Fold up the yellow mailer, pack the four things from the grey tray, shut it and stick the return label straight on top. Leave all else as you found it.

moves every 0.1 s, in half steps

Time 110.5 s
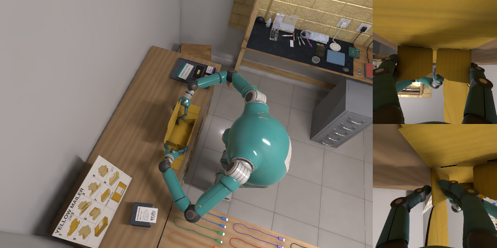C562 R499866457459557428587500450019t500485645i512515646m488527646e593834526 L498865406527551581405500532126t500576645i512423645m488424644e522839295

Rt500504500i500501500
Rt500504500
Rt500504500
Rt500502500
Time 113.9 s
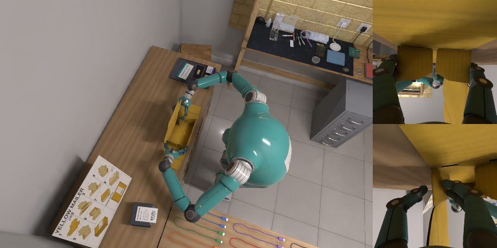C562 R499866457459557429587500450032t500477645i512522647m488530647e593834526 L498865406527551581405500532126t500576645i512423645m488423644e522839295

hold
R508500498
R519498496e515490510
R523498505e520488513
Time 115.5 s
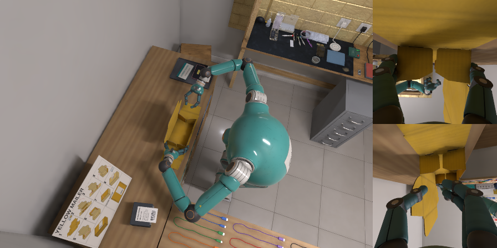C562 R520846470458557429586500449028t500477646i512522647m488522647e613814535 L498865406527551581405500532126t500576645i512423645m488423644e522839295

R432490481
R446496499
R479500503
R522508525500508500500
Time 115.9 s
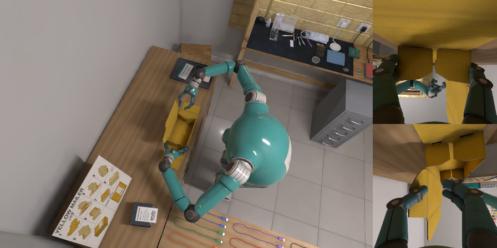C562 R509844465458556429586499449028t500477645i512522647m488522647e603819533 L498865406527551581405500532126t500576645i512423645m488423644e522839295

R558518555500518500500t500499500e594454516
R573528572503522499500
R569538574503522499500e604428504
R558548569501520498500e580440496
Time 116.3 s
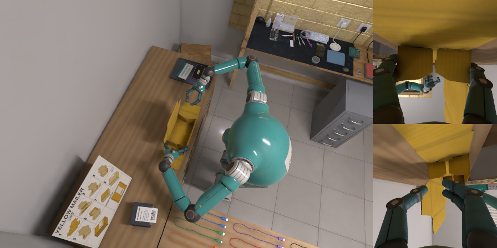C562 R522850479448557437577500436028t500477645i512522647m488522647e624807535 L498865406527551581405500532126t500576645i512423645m488423644e522839295

R551554562501518498500
R548558558501520498500
R551562562501522498500e571528485
R550560560501520498500e570544482
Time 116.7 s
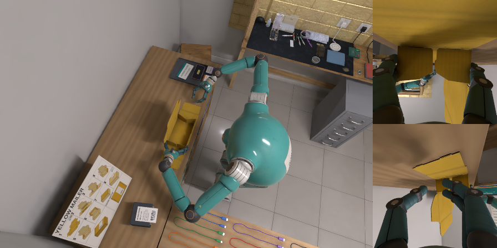C562 R533861493439558446567500425028t500477645i512522647m488522647e639804533 L498865406527551581405500532126t500576645i512423645m488423644e522839295

R540550549501516498500e554530484
R525534532504510498500e532516490
R510516514e515508495
R502506504500502500500e503498499
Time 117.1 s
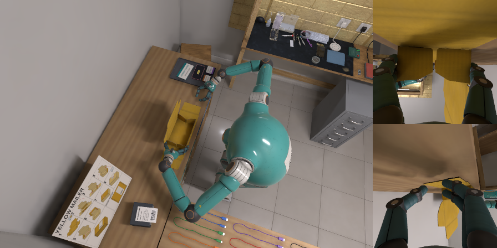C562 R539869500436559451560500420028t500477645i512522647m488522647e647809530 L498865406527551581405500532126t500576645i512423645m488423644e522839295

R500502500e497496501
Re500500500
hold
hold
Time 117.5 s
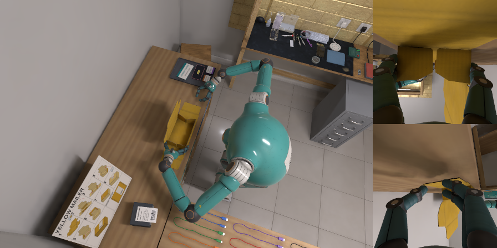C562 R539869500435559452560500420028t500477645i512522647m488522647e647809530 L498865406527551581405500532126t500576645i512423645m488423644e522839295

R493506500500498500500t500494500i500506500m500506500 L500500500497500493500
R489512503e490522501 L497494501494500487500
R491510504e493520500 L492488502492500479500
Rm500502500e497504501 L488486504492500471500
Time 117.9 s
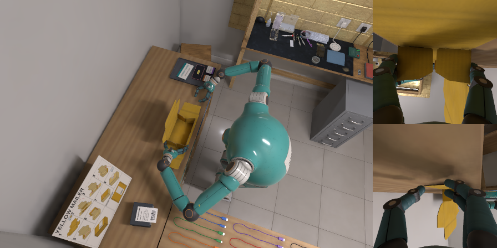C562 R538871500436559451561500421039t500471645i512527647m488528647e646812530 L497864406531552580406508532126t500576645i512423645m488423644e520838297

L485484505491500466500
L484484507488500462500
R498500499 L481484507488500462500
L481486507487500464500
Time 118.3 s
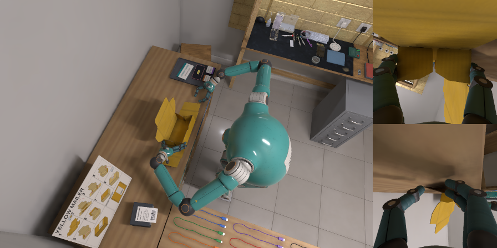C562 R538871500436559451561500421040t500471645i512528647m488528647e646812531 L495860407543548576410531531126t500576645i512423645m488423644e514837304

R500500500 L485490505491500473500
L491494504494500482500
hold
hold
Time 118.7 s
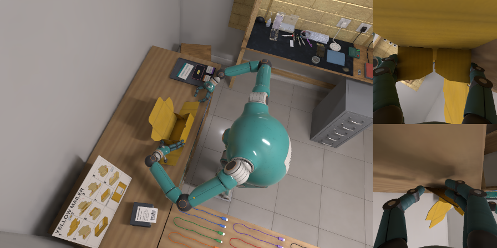C562 R537871500436559451561500421040t500471645i512528647m488528647e646812530 L492858408551545574417547529126t500576645i512423645m488423644e511837309

hold
hold
hold
R502500501
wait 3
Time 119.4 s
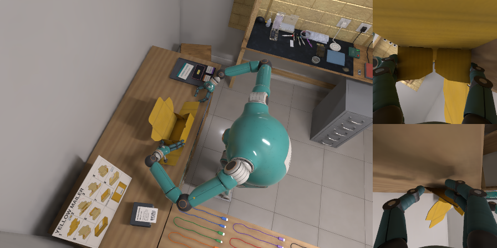C562 R538871500436559451561500421040t500471645i512528647m488528647e646812530 L492858408551545574417547529126t500576645i512423645m488423644e511837309

R484500481
R469500459
R469498452
R480498457 L500502500500500500500
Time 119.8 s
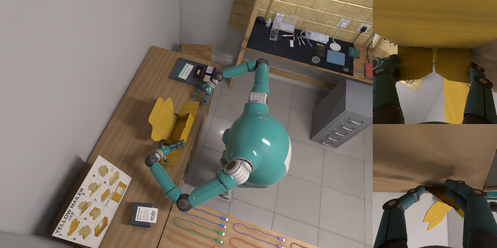C562 R533871494436559451561500421040t500471645i512528647m488528647e640810532 L492858408551545574417547529126t500576645i512423645m488423644e511837309

R490494470 L507506497504500509500e506496487
R498490485 L515512495508500521500
R498484492 L518516494509500531500
R496482491 L519518493511500535500
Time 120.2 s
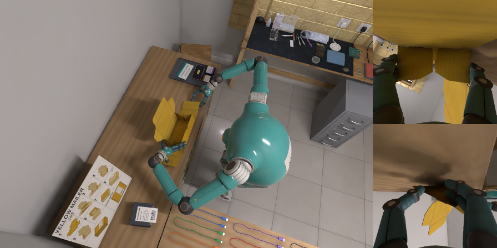C562 R532869489436559451561500420040t500471645i512528647m488528647e637807533 L494860407544548576411534530126t500576645i512423645m488423644e514837304

R482478487503496495500 L519520493513502536500
R471476482505490492500 L518520494511502535500
R464474482508488491500 L514518497509502527500
R467476482508490491500 L508514498506502518500
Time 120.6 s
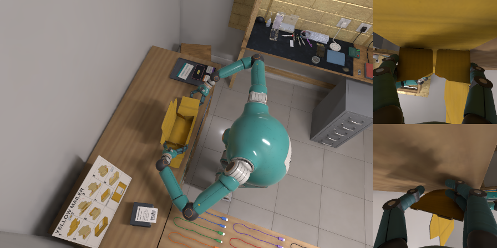C562 R526864486441564450565500424040t500471645i512528647m488528647e629804535 L497864406531551580406508532126t500576645i512424645m488423644e520839297

R468476483507490493500 L506512499504502512500e508500491
R473482486504492493500 L504512500502500508500i500507503m500512504
R485490490503496495500m500499500 L504510500501500506500t500486504m500514505
R495496497 Li500509503m500513505
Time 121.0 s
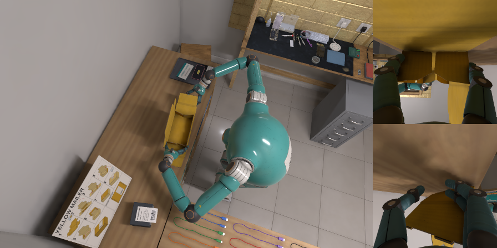C562 R521860483448568449570500428040t500471645i512528647m488528647e622807535 L498865406527551582405500531126t500574646i512432649m488422644e522839295

hold
hold
L502504501
Li500503500m500515505
L500500500500500500500
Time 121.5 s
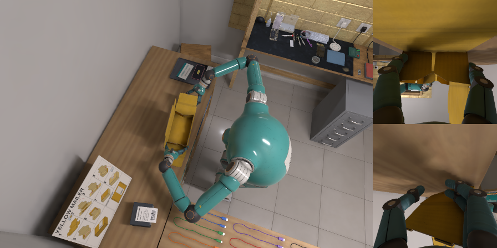C562 R521860483448568449570500428040t500471645i512528647m488528647e622807535 L498866406526551582405499531126t500573646i512438651m488422644e522839295

hold
hold
hold
L500500500500500500500
hold
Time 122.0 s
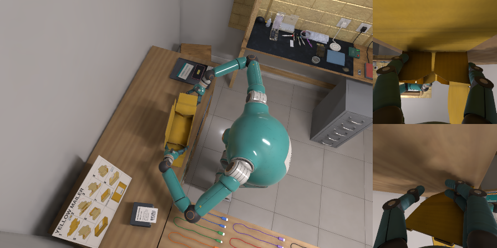C562 R521860483448568449570500428040t500471645i512528647m488528647e622807535 L498865406526551582405499531126t500573646i512439650m488421644e522839294

hold
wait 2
Rm500500499 L502502501t500494502m500507503
L503504502499502497500t500501500i500499500m500499500
Lt500502500i500498500m500498499
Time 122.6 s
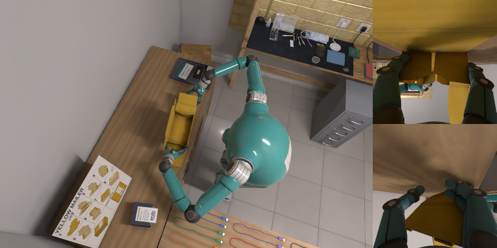C562 R521860483448568449570500428040t500471645i512528647m488527646e622807535 L498866406526551582405499531126t500574645i512439650m488420643e522839295

Rm500501500 L503502502499502497500t500502499i500496500m500498498
Lt500502499i500496499m500497497
Lt500509494i500486494m500491493
Rm500501501 Lt500519487i500476487m500480487
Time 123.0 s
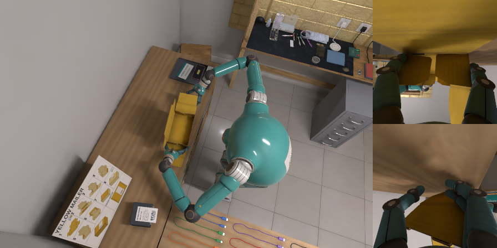C562 R521860483448568449570500428040t500471645i512528647m488528646e622807535 L498866406528551581405500532126t500579643i512433649m488416640e522839295

Lt500517488i500477487m500484490
Lt500509493i500484490m500493495
Lt500501499m500503501
Rm500499500 Li500496497m500505503
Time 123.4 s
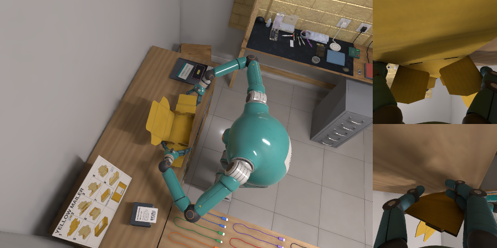C562 R521860483448569449569500428041t500471645i512528647m488529647e622807535 L498866406528551581405500532126t500595632i512410636m488404633e522839295

Lt500499500i500500501m500500501
Lt500497502i500504502m500501501
Rm500499500 Lt500495503i500507504m500503502
Lt500491506i500509505m500507504
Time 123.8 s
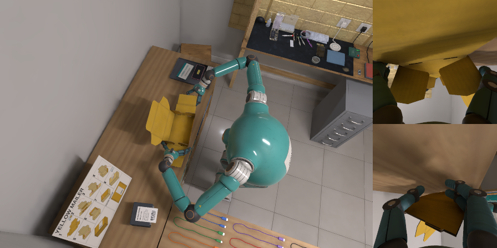C562 R521860483448569449569500428040t500471645i512528647m488528647e622807535 L498866406528551581405500532126t500592634i512412637m488406634e522839295

Lt500491506m500506504
Lt500492505i500506504m500506503
L500500500t500497502
Lt500499501i500503502m500502500
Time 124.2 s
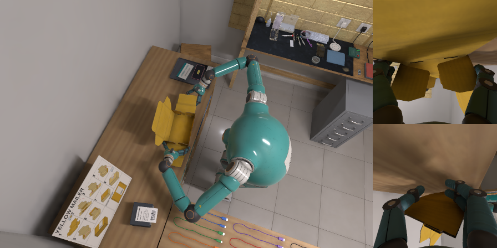C562 R521860483448569449569500428040t500471645i512528647m488528647e622807535 L498866406528551581405500532126t500585638i512416640m488414638e522839295

Lt500501500m500499499
L499498487t500501500i500501501m500498499
L496494469t500501499m500498499
L503486450
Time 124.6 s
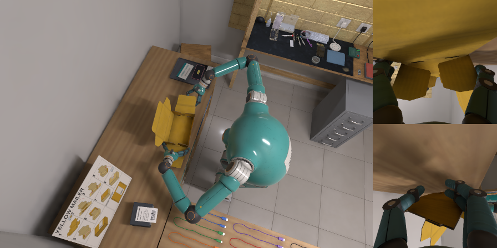C562 R521860483448569449569500428040t500471645i512528647m488528647e622807535 L498865403528551581405500532126t500587637i512416641m488413638e523839293

L515476434497500501500
L533466436488502500500
L548456450473504497500t500506496i500491493m500496497e503420457
L553450472464506497500e482412479
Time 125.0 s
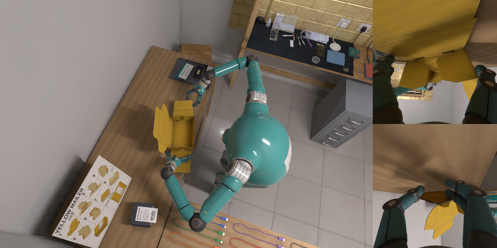C562 R521860483448569449569500428040t500471645i512528647m488528647e622807535 L503860391528556578405502532126t500588637i512417641m488412637e527827283

L556444490462506497500t500507496
L550442515462506497500t500504497i500497498
L542446538462504497500
Rm500501500 L530458561462504497500t500501499
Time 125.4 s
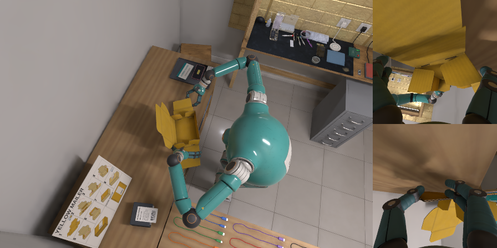C562 R521860483448569450569500428040t500470645i512528647m488528647e622807535 L515847392532577555407515533126t500595632i512408635m488409635e517815289

L525472577462506497500
Rt500501500 L523488585471506498500t500499501
L520498588481504500500t500498502
Rm500499500 L518524577491502499500t500497502
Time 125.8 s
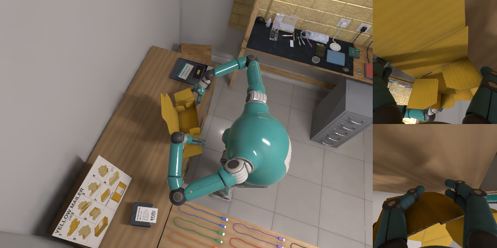C562 R521860483448569449569500428040t500471645i512528647m488529647e622807535 L520844408534587535408523532126t500595632i512408635m488409635e501815316

L513556555e489528555
L507556530
L503528511
L499506502
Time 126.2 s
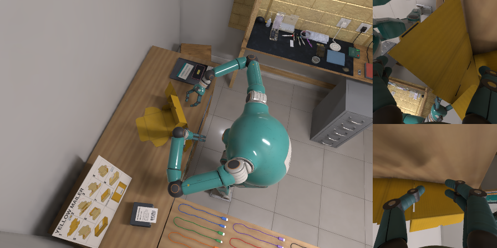C562 R521860483448569449569500428040t500471645i512528647m488528647e622807535 L522853416535587534408524532126t500593633i512408635m488409635e500820323

hold
hold
L500500500
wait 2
L502498501
hold
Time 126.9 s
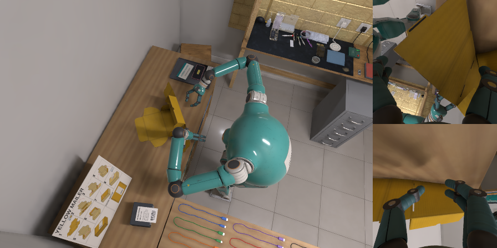C562 R521860483448569449569500428040t500471645i512528647m488528647e622807535 L522853416534587535408524532126t500593633i512408635m488409635e500820323

hold
R501500506 L500498500m500500501
R517500534 L501480494t500492507i500509507m500508507
R531500567501498498500 L503460488t500489508i500512508m500511508
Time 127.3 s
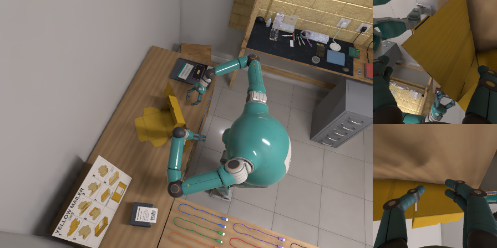C562 R524860488448569449569500428040t500471645i512528647m488528647e624805535 L522850415535587535408524532126t500589637i512412638m488412638e500819323

R538498583502498497500 L504450486t500488508i500512508m500513508
R537498584e536462494 L502450485t500486507i500512507m500514507e498484496
R535500583503500499500e538482493 L499450487t500489505i500511505m500512505e496468495
R536500582503500499500e538514496 L499450490t500492503i500511503m500510503
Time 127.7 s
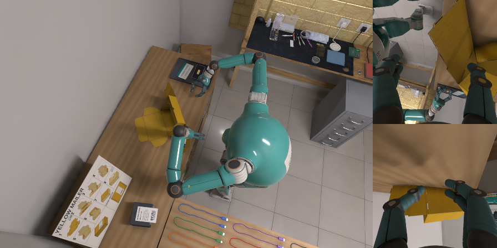C562 R532860506449570450570500429040t500471645i512528647m488528647e633799534 L523840412534587535408524532126t500574645i512426646m488428646e499814321

R534498573502500497500e534536495 L497446493t500495501i500510501m500512501
R528500560e526536495 L495448497t500496500i500513500m500512500
R515502533 L487454501497494493500t500495500i500512500m500511500
R503500511 L481454507496488488500t500490500i500512500m500511500
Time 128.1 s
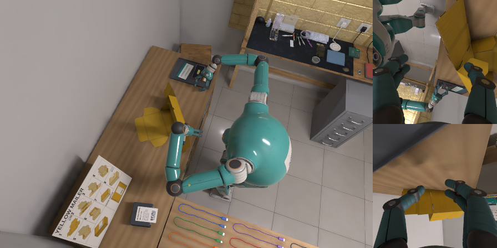C562 R537859516450571450570499429040t500471645i512528647m488528647e638805533 L521829412536587535408527528109t500568646i512442647m488442647e498807322

L472462515495484485500t500490500i500512500m500511500
R500500500 L466474524493482484500t500491500i500512500m500511500
L463486529493484484500t500492500i500512500m500511500
L461494532495484485500t500492500i500512500m500511500
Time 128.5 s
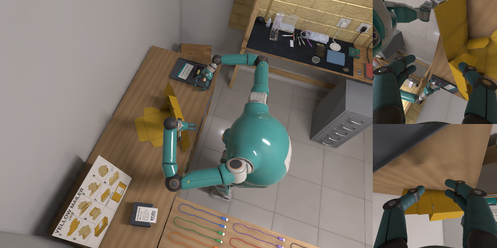C562 R537859516450571450570499429040t500471645i512528647m488528647e638805533 L514824417542584535409538516083t500556646i512456647m488455647e497805328

L459496531495484485500t500491500i500512500m500512500
L459498531494482487500t500490500i500505500m500510500
L460500534494482487500t500490500i500505500m500505500
L460498534495484485500t500490500i500504500m500503500
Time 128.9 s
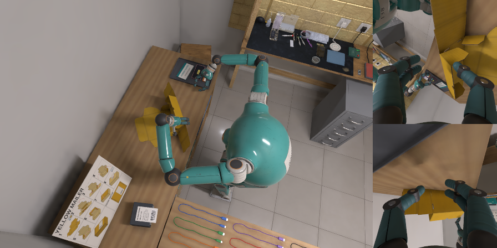C562 R537859516450571450570499429040t500471645i512528647m488528647e638805533 L506823424545581537412547504064t500546646i512464647m488465647e496805335

L460498534495484485500t500491500
L461500532494482487500t500498499m500504499
L461500532494482487500t500488498i500511498m500511498
L460502534495484485500t500498500i500501500m500501500e500488533
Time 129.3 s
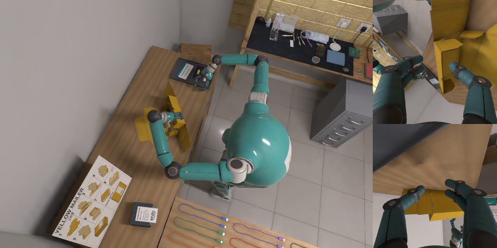C562 R537859516450571450570499429040t500471645i512528647m488528647e638805533 L497823432550577540419558490046t500534645i512471646m488472646e495805343

L463504536495484485500t500489498i500506499m500505499e501490540
L465508537495482485500t500501501i500495501m500495501
L471516539496484488500
L479522537496486491500
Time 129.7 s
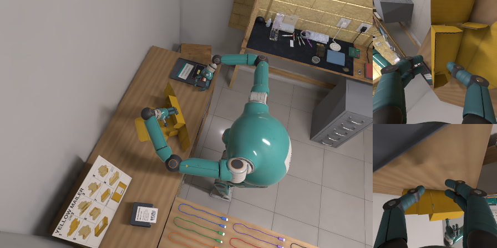C562 R537859516450571450570499429040t500471645i512528647m488528647e638805533 L490824439553573543427565480047t500533645i512469647m488469646e496804352

L487520532497492493500
L491516522
L495510511
hold
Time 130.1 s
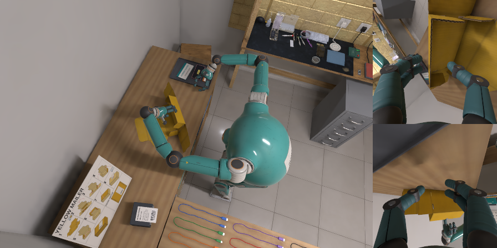C562 R537859516450571450570499429040t500471645i512528647m488528647e638805533 L488828444554572544430567477050t500534646i512467647m488468647e497805358

L500500500
hold
L503500502t500495500i500504500m500504500
L517510506t500494500i500505500m500505500
L534522510t500494500i500505500m500505500
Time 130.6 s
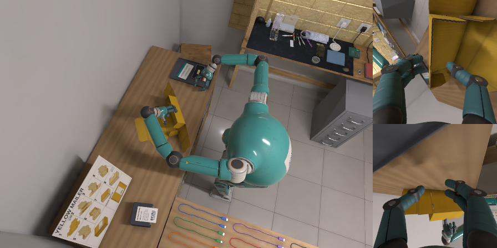C562 R537859516450571450570499429040t500471645i512528647m488528647e638805533 L490829445554572544429567477044t500531646i512470647m488470647e497805357

L538526512t500494500i500505500m500505500
L533524511t500494500i500505500m500505500
L525520509t500494500i500505500m500505500
L520516505t500494500i500505500m500505500
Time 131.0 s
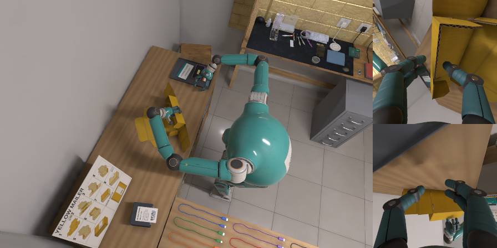C562 R537859516450571450570499429040t500471645i512528647m488528647e638805533 L497834447554572544429567477031t500524646i512476647m488476647e497810356

L511508502502500501500t500494500i500505500m500505500
Lt500494500i500505500m500505500
L500500500t500494500i500505500m500505500
Lt500494500i500505500m500505500
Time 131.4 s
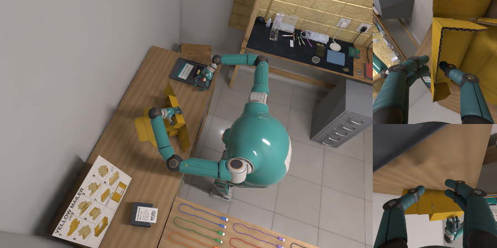C562 R537859516450571450570499429040t500471645i512528647m488528647e638805533 L498835447553572544429567477018t500516646i512481647m488482647e497811355

Lt500494500i500505500m500505500
Lt500494500i500505500m500505500
Lt500494500i500506500m500505500
Lt500494500i500506500m500505500
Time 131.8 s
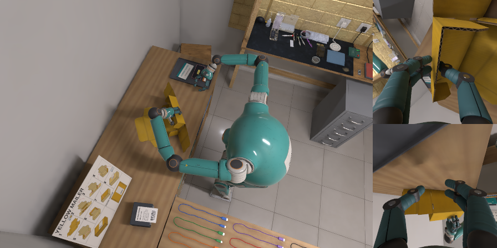C562 R537859516450571450570499429040t500471645i512528647m488528647e638805533 L498835447553572544429567477007t500510646i512486647m488487647e497811355

Li500506500m500506500
Lt500499500i500501500m500506500
Lt500493497i500506498m500505498
Lt500481489i500515493m500513493
Lt500471481i500523488m500521488
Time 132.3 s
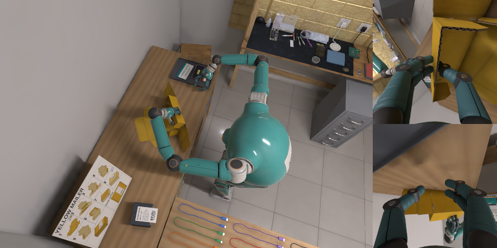C562 R537859516450571450570499429040t500471645i512528647m488528647e638805533 L498835447553572544429567477000t500506646i512490647m488491647e497811355

Lt500469478i500525486m500523487
Lt500470479m500523487
hold
hold
hold
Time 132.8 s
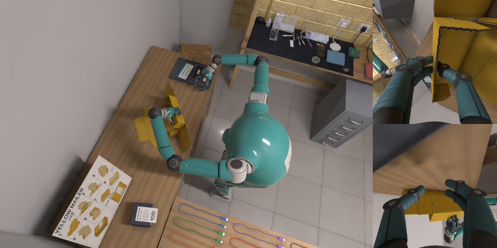C562 R537859516450571450570499429040t500471645i512528647m488528647e638805533 L499835447554572544429567477000t500505645i512491646m488491646e497811355

L508502503497500505500
L517504506496500510500e498488496
L525506506497500512500
L526508504496502514500
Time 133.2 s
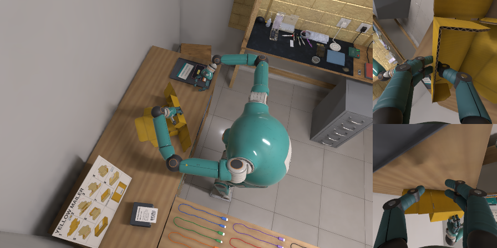C562 R537859516450571450570499429040t500471645i512528647m488528647e638805533 L501835448550575543426563476000t500505645i512491646m488491646e496809354

L528508504495504516500
L529508499495508516500
L531510491494512517500
L534512483495514520500
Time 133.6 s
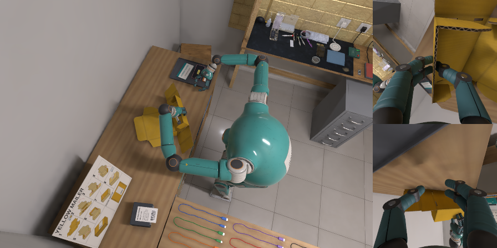C562 R537859516450571450570499429040t500471645i512528647m488528647e638805533 L508838448542583537417552478000t500505645i512491646m488491646e496808354

L535514477496518521500
L534516472497520520500
L534520465497522520500
L531522458496524521500
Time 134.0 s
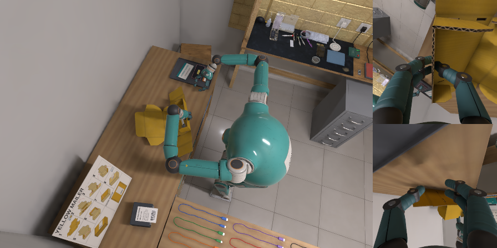C562 R537859516450571450570499429040t500471645i512528647m488528647e638805533 L515841441533589530408538490000t500504645i512491646m488491646e496807351

L529524454498526522500t500472481m500524487
L528526451499526521500e498494466
L525528449501524522500
L523528448501524522500
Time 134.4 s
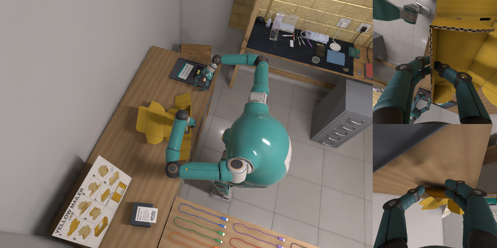C562 R537859516450571450570499429040t500471645i512528647m488528647e638805533 L520847431523594525403522507000t500504645i512491646m488491646e495806344

L519532446502524520500
L516532448502522520500
L512532454503518518500
L512530458503516518500
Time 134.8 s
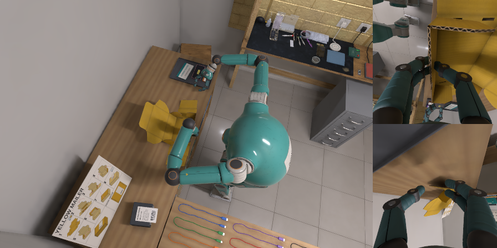C562 R537859516450571450570499429040t500471645i512528647m488528647e638805533 L524854420512596524403506523000t500504644i512491646m488491646e496808335

L510530466504514517500
L508530472505510515500
L507528481505506515500
L507524488503504514500
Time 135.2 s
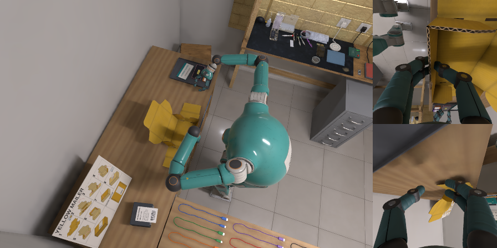C562 R537859516450571450570499429040t500471645i512528647m488528647e638805533 L525860414503596526405495530000t500504644i512491646m488491646e497811328

L508518495504502509500
L506514499501500506500
L503508499501500503500
hold
